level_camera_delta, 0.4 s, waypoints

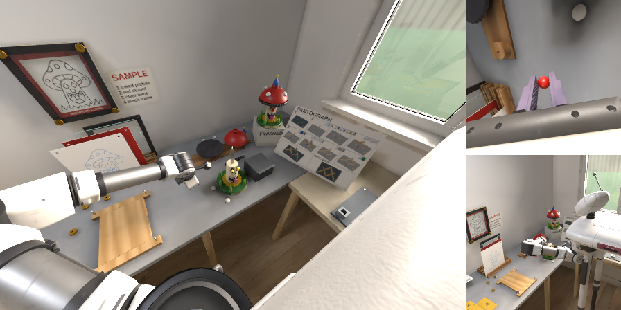R -197 552 435, -17 88 43, 56 45 -70, 19. Base. Head -31 43. Camera 1415, 0 68 74, 100 0 0

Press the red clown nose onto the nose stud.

R584479489494539543481 B500500500 E500500
